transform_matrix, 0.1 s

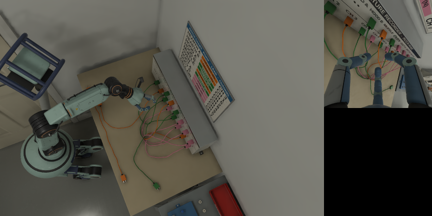R 554 162 213, 71 -4 -71, 30 -89 35, 39, tips 0 -27 147, 23 13 147, -24 14 146. Base. Camera 496 -347 1478, 9 35 -93, 100 -4 8
matrix: 0.642 0.300 0.706 0.554 0.459 -0.887 -0.041 0.162 0.614 0.350 -0.707 0.213; gripper: 0.039; thumb: 0.000 -0.027 0.147; index: 0.023 0.013 0.147; middle: -0.024 0.014 0.146
base: 0.000 0.000 0.000

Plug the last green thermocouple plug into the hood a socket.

matrix: 0.710 0.148 0.688 0.552 0.348 -0.923 -0.161 0.107 0.612 0.354 -0.707 0.225; gripper: 0.038; thumb: 0.000 -0.028 0.147; index: 0.024 0.014 0.147
